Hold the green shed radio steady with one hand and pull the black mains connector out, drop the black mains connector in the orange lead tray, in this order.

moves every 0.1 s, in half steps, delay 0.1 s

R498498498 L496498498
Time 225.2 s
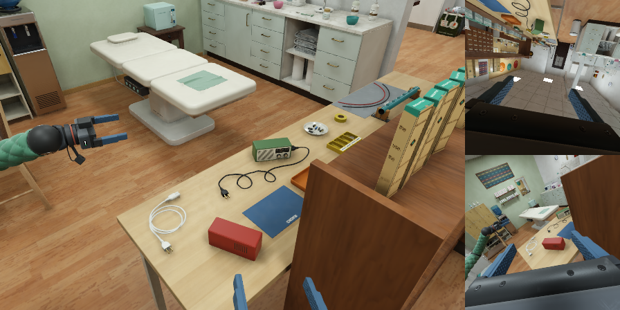C537 R516620323488516598597522508110e517711194 L412632466588507546454496589110e249680449

R496500502 L500500504496502498500
R494504508500500502496 L506500512490504496500
R489512518500500504500 L519502525480508495500
R481522529500502506496 L529504539470512493500e529510517
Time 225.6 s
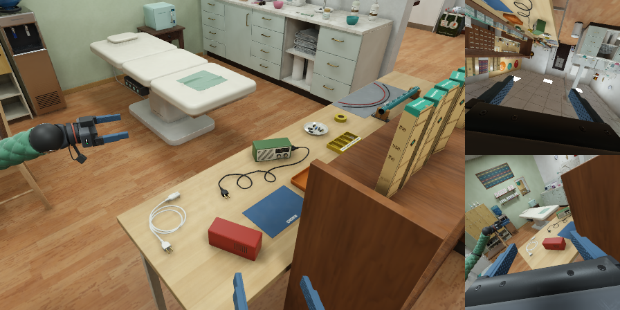C537 R516620325488516598597523508106e518711195 L414633468589508544456501590110e250679449

R475526541498502508500 L538508553460516489500e547534523
R470530553498500510496 L546510561452518487496e563552528
R464528561498498508500 L550510564448518488500e575562530
R462524563498496506496 L550508560448516488500
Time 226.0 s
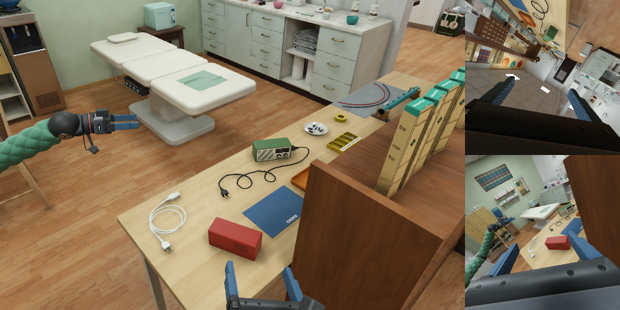C537 R510627335487516598595529507098e519713199 L423635480594513530467532589106e257684453

R458520565496494506500 L550510556448514488500
R454518567494492506496 L550508554448512488500
R448514572494492502500 L552508552446512490500
R444512576492490500496 L556508548444512490497
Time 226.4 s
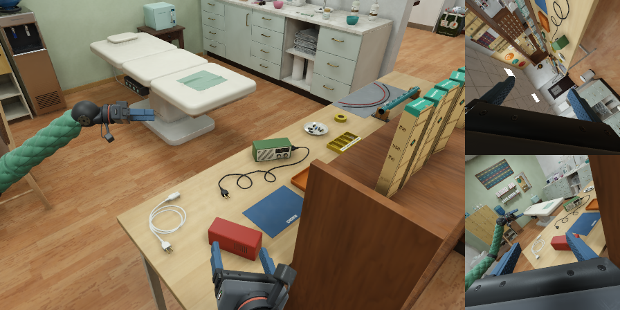C537 R502631349482519597594533511090e522714211 L433638492598513515480566573106e273695458

R438510580490488500500 L559508542444512492500
R436508580490486500496 L561508536448512492500
R432508580486484498500e518490620 L565508528448512492500
R428510580484484498496 L569510522446512494497
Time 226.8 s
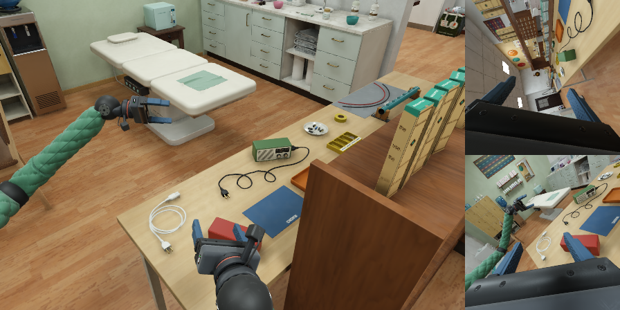C537 R489634367474526593593534517082e527712231 L446640501599510501490590542103e293704461

R426512580482482497500 L573510516448512498500
R428514578480482497496 L574508508450514500500
R428518576476482495500 L580510498450514502500
R426522576474482495496 L586514491450514506500
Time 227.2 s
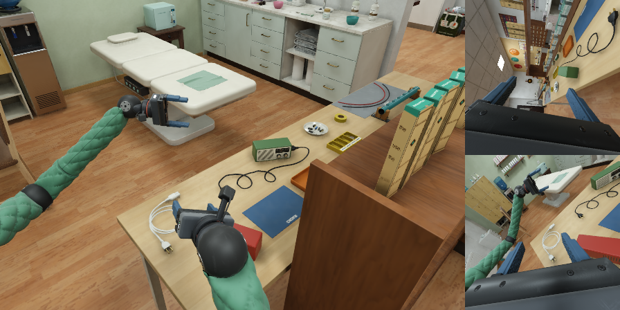C537 R474638384463540584591535523074e530706255 L462643505599507488494600506100e313710463

R430528576472480493500 L588518483452512509500e594498501
R434536574470480493496 L591520475454512513496e592492499
R442542574468482491500 L595526469455512519500e592484499
R452548572466482489496 L597530463457508525497
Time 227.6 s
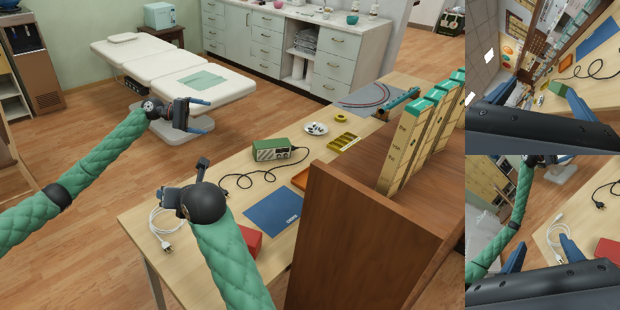C537 R460645401455558568589536529066e529697279 L481648501597508476485595472096e331710463

R466552569466482485500 L595534461459504531500
R482554567467484483497 L591540461461500535500
R496556564469486483500 L585542465463492539500
R512552560473488483496 L575544474465486541500
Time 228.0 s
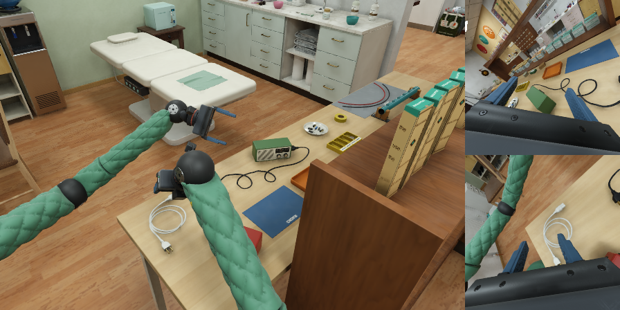C537 R454657417455577545589534531059e524688298 L501657494593521469464576446095e348704463

R524544557477488481500 L567542480469480541497e558456500
R534538553479488481500 L560540486471476541500e554452500
R542530549483488481500 L550536496473472541500
R550520548489490480497 L544536505473468541500
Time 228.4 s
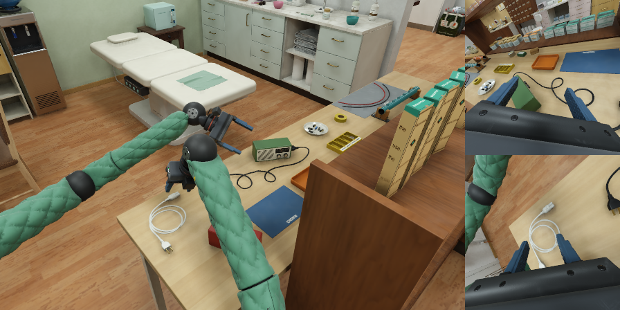C537 R459667429462589527590528534055e520680310 L515667491587542475455549425092e357695464

R553510544493490480500 L536530511477464539500
R557502544495490480500e479468541 L532524515477460537500
R555494540497490482500 L527516523479458535500
R553484538502490484500 L521512529481458533500
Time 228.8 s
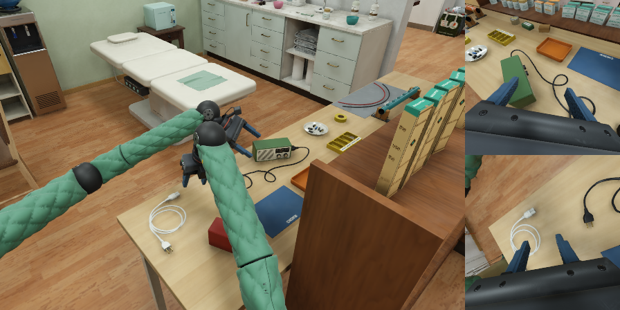C537 R470669439473594519590518540052e517672318 L523674495578561488468523408092e366685463

R551474536506490484500 L519504531483456531500
R549466536508490484500 L515500536483454529500
R545462533508490486500 L511492536485454524500
R539458527508490490500 L507490534487458522500e561448476
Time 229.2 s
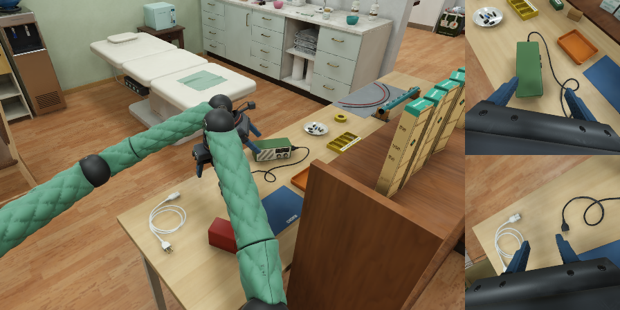C537 R481665447481596520588507547052e514663322 L527675502565576501495506400092e376675461

R529464521508492492500 L505488526491466518500
R518472513506496494500 L503488518494476512500
R508484506504498496500 L502492508498488506500
L500494502500494502500
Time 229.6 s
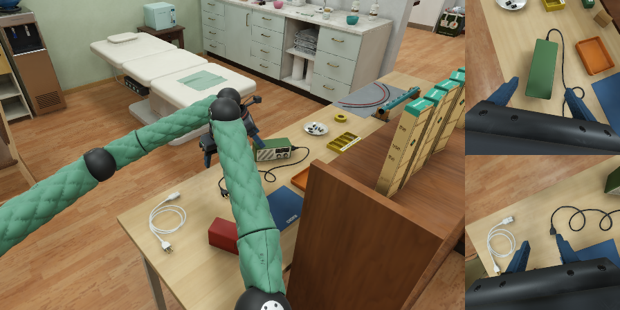C537 R486659452485596523586501552052e513657325 L528674508555583509517500401092e384666459

hold
L498498496500500500500
hold
hold
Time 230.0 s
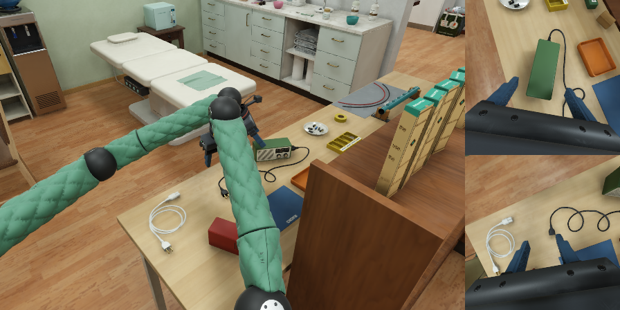C537 R487659452486596523586500552052e513656325 L528674508555583510518500402092e384665458

L500494496
R498494494 L500492494
hold
R500494496
hold
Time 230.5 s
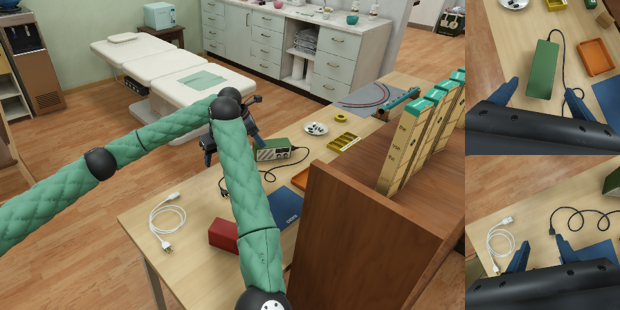C537 R487658451486596524586500552052e513656324 L528674508555583510518500402092e384665458

hold
L502508498500500502497
L508524500500500504495
L514546500500500506500
